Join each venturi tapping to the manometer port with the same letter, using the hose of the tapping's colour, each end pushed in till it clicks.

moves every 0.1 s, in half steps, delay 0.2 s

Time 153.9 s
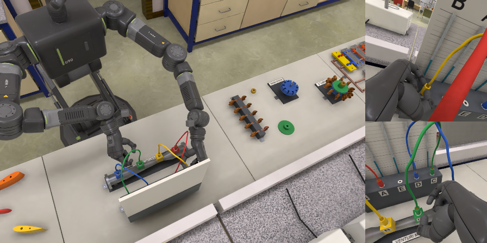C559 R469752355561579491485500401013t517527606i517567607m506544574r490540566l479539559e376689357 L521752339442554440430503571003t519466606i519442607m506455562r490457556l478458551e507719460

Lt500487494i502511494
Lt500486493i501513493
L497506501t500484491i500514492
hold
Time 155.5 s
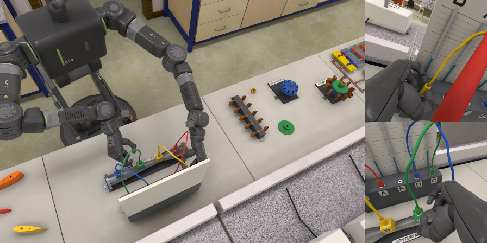C559 R470752355561579491485500401013t517527606i517567607m506544574r490540566l479539559e376689357 L521753340441554440430503571007t520469606i522440607m506455562r490457556l478458551e507720460

hold
L496492503t500499500i500501500
L496486503t500499500
L495478502
L495478502t498498501i497500501m500502512r500503510l501503509
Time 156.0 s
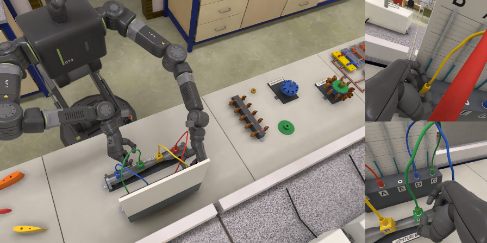C559 R470752355561579491485500401013t517527606i517567607m506544574r490540566l479539559e376689357 L521753340441554440430503571008t520470605i522439607m506455562r490457556l478458551e507720460

L496480503t498496501i496503501
L496486503t498496501r500502508
Li498501500
L497496501t500497498i500503498m500499500l500500499
